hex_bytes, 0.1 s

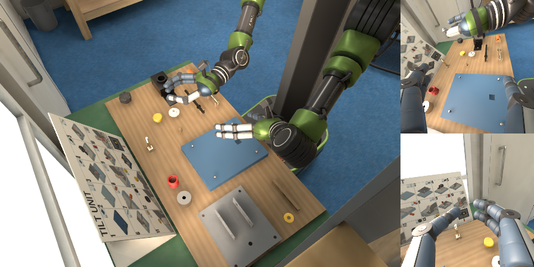R -117 660 599, -98 10 -19, -19 -1 98, 22, tips 0 -20 145, 12 19 147, -12 19 147. L 80 676 489, -70 47 54, 70 34 62, 126, tips 0 75 145, 12 -74 147, -12 -74 147. Base. Camera 886, -3 83 56, 100 4 0

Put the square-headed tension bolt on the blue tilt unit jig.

8038037FB800800800D318008008008008008008008008008018057FD8008008000008008008008008008008008008008E19197A5
